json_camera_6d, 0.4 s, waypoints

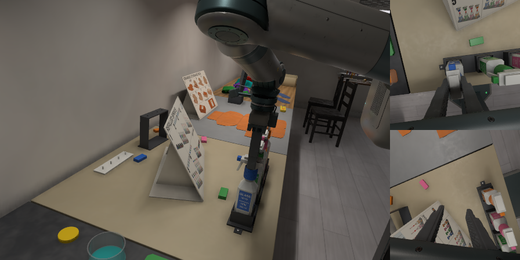R 221 -163 1140, -18 87 46, 62 47 -63, 51. L 169 95 777, -8 93 37, 34 -32 88, 27. Base. Camera 563, 9 -93 -36
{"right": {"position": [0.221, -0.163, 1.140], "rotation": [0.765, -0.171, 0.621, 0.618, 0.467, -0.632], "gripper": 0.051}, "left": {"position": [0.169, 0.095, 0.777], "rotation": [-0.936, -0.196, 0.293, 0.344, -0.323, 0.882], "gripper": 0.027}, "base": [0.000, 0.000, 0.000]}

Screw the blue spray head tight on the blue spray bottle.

{"right": {"position": [0.221, -0.162, 1.139], "rotation": [0.764, -0.172, 0.621, 0.619, 0.466, -0.632], "gripper": 0.051}, "left": {"position": [0.169, 0.096, 0.776], "rotation": [-0.862, -0.249, 0.442, 0.500, -0.272, 0.822], "gripper": 0.062}, "base": [0.000, 0.000, 0.000]}
